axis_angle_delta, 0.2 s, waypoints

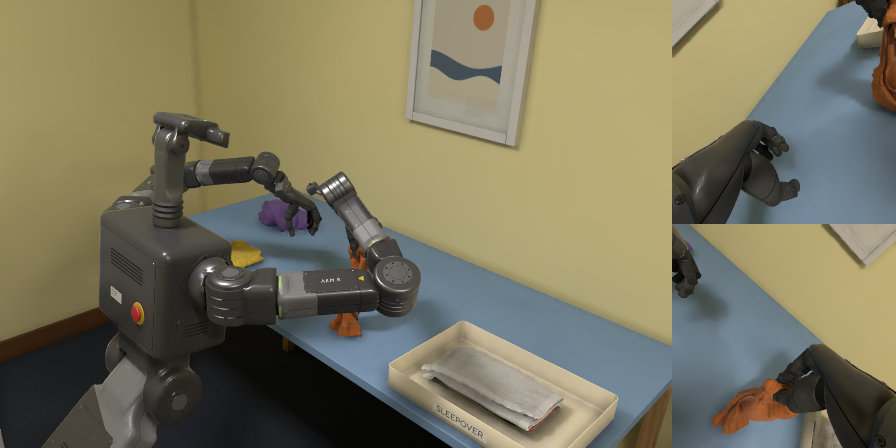R 502 -132 1007, 0 0 -100, 100 6 0, 2, tips 14 36 126, 22 52 126, 4 54 126, -13 47 121, -28 49 109. L 536 129 962, 0 0 -100, -91 42 0, 44, tips 15 -17 124, 21 -76 125, 4 -76 125, -13 -76 122, -28 -79 110. Base. Camera -576 -1152 1721, 64 66 -40, 73 -69 3

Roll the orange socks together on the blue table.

right position: 1.5 1.0 -1.1; rotation: 0.28 0.12 0.95 0.4; gripper: 0.0; thumb: 0.6 3.8 -1.8; index: -0.3 -1.9 -0.8; middle: 0.0 -1.1 -0.6; ring: 0.0 0.0 0.0; little: 0.0 0.1 0.0
left position: 0.0 0.0 0.0; rotation: -0.17 0.98 -0.03 0.1; gripper: 4.4; thumb: 0.0 0.1 0.0; index: 0.0 0.0 0.0; middle: 0.0 0.0 0.0; ring: 0.0 0.0 0.0; little: 0.0 0.0 0.0
base: 0.0 0.0 0.0
